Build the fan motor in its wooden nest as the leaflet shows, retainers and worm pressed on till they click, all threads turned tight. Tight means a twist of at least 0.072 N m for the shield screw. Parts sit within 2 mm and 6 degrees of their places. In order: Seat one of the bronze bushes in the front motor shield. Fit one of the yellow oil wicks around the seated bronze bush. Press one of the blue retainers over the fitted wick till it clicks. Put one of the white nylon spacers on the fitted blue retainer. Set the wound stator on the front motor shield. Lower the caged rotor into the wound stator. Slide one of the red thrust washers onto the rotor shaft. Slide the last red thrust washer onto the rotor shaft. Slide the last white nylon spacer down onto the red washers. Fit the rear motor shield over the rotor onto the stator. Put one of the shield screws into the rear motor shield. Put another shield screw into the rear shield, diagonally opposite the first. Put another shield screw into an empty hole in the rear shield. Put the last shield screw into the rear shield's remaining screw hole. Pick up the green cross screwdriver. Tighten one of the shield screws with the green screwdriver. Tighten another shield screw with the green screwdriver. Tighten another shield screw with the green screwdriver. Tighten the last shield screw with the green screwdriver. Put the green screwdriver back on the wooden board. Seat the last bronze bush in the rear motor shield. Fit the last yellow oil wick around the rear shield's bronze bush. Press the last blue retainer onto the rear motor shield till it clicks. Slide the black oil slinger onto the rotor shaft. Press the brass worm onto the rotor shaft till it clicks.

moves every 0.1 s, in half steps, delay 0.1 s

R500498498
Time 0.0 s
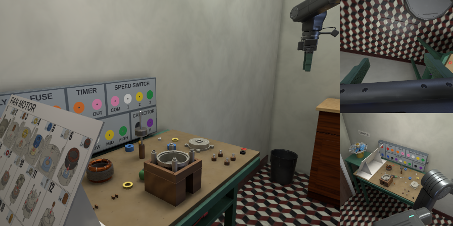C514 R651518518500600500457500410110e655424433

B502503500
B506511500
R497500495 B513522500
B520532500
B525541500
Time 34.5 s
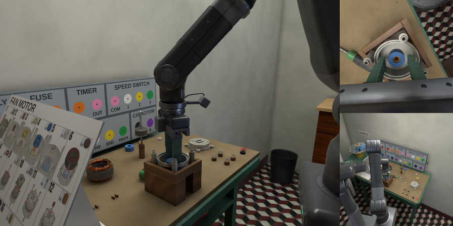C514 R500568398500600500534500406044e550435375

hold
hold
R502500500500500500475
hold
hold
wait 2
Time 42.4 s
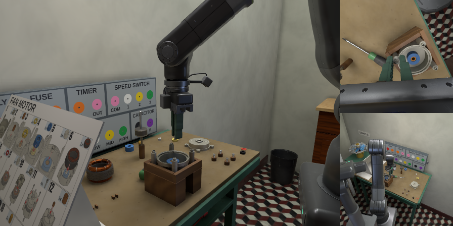C514 R503556409500600500534500406013e559431380

R490506440
R493508463
R498506486
R501502496
hold
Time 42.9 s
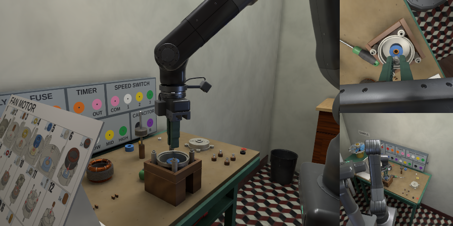C514 R500558398500600500534500406013e558431374

R502498500500500498500
hold
hold
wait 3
R502498502
hold
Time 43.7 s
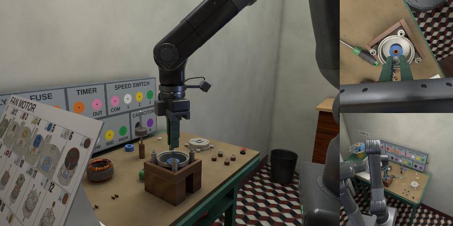C514 R500558398501600500534500406013e558431374

hold
hold
R502514498
R502530498500500502500
R502540498
R502540500
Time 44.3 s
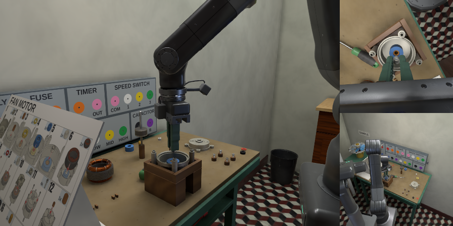C514 R500561398500600500534500406013e556432374

R502532500
R502520500
R502508500
hold
hold
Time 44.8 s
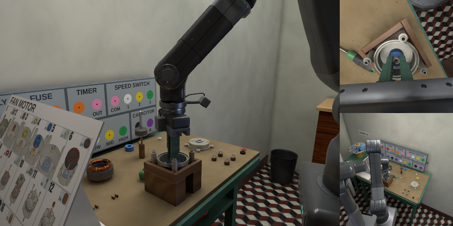C514 R500568398500600500534500406013e550435375

R502502500500500500510
hold
hold
hold
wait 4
R502480498
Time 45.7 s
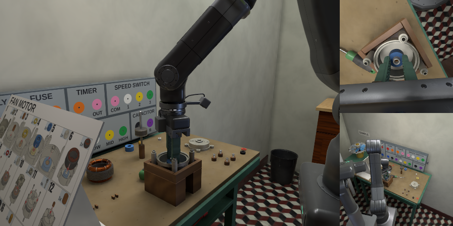C514 R500569398500600500534500406023e550435375

R500464500500498500500
R489452505500496500500
R472450510500494500500
R447464517500486500500
R424484524500478500540
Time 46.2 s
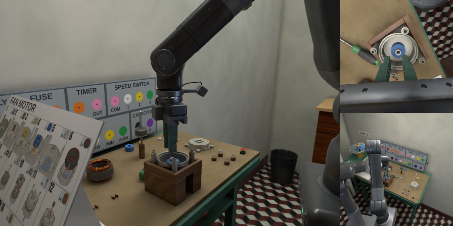C514 R497560399500600500536500407023e555433375

R407498530500474500540
R401504533500474500540
R401514533500474500540
R403526529500474502540
R407540528500476502540
